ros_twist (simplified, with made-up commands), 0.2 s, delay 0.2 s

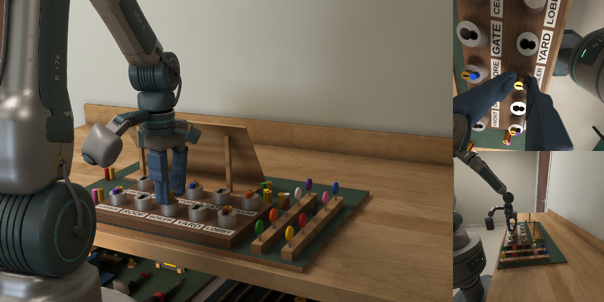R 361 189 71, -1 -1 -100, -98 -21 1, 23. Camera -228 -723 498, 61 74 -30, 76 -65 -5

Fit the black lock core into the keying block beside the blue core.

twist: {linear: {x: 0.000, y: -0.002, z: 0.002}, angular: {x: 0.00, y: 0.00, z: 0.00}}
gripper: {position: 0.038}
